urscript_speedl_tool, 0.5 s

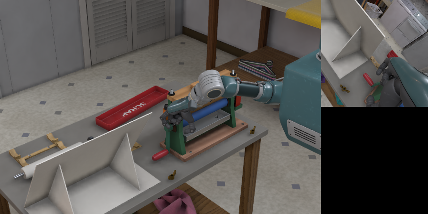R 52 935 1410, 0 100 0, -89 -1 45, 34, tips 15 13 110, 15 81 112, 6 44 74, -10 41 66, -22 39 60. Base. Camera 1116, 0 51 86, 100 1 0

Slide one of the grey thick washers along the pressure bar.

speedl(in_tool([-0.137, 0.096, -0.144, 0.00, 0.01, -0.21]), a=5)
rq_move(166)
set_thumb([0.000, -0.007, 0.001])
set_index([0.000, 0.000, -0.008])
set_middle([0.000, 0.000, 0.000])
set_ring([0.000, 0.000, 0.000])
set_little([0.000, 0.000, 0.000])
set_base([0.000, 0.000, 0.000])
